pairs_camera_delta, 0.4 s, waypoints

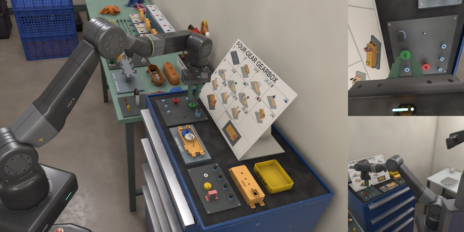R 81 -82 1238, -6 79 61, -95 14 -28, 21. Base. Camera 771, 6 -78 -62

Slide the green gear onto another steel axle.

position x=-2 y=+23 z=+24 rotation rx=+0.3 ry=+0.1 rz=-0.1 | base forward=+0 left=+0 turn_left=+0.0
